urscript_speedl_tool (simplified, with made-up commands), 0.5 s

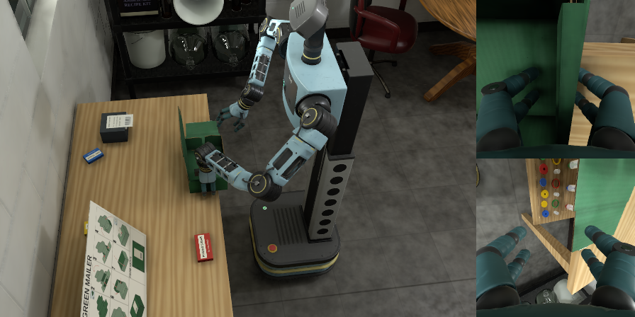R -38 1595 1520, -51 86 -3, -85 -51 -13, 75, tips 18 -45 131, 19 46 131, -19 46 131, -19 -46 132. L -113 1598 1166, 0 100 2, 13 2 -99, 42, tips 19 29 131, 19 -29 131, -19 -32 131, -19 30 131. Base. Camera 2395, 0 77 64, 100 -1 0

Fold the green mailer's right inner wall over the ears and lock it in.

right: speedl(in_tool([-0.004, -0.086, 0.082, -0.33, -0.01, 0.02]), a=5)
right: rq_move(86)
right: set_thumb([0.000, -0.002, 0.000])
right: set_index([0.000, 0.002, 0.000])
right: set_middle([0.000, 0.000, 0.000])
right: set_ring([0.000, 0.000, 0.000])
left: speedl(in_tool([0.000, 0.000, 0.000, 0.00, 0.00, 0.00]), a=5)
left: rq_move(129)
left: set_thumb([0.000, 0.000, 0.000])
left: set_index([0.000, -0.002, -0.002])
left: set_middle([0.000, 0.003, -0.001])
left: set_ring([0.000, 0.000, 0.000])
set_base([0.000, 0.000, 0.000])
